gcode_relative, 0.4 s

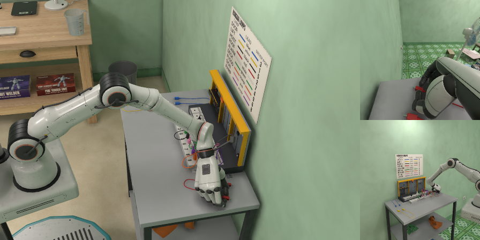R 709 -329 798, 37 -32 -87, -67 -75 -1, 5, tips 25 48 154, 25 86 156, 9 61 105, -14 57 93, -30 55 85. Base. Camera 66 -1074 2033, 37 66 -65, 89 -45 4

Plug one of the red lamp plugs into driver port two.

G91 G1 X0.0 Y0.0 Z-0.1 A0.0 B-0.1 C-2.2 S0.0
M100 (thumb) -0.2 3.4 0.1
M100 (index) 0.4 -5.6 0.6
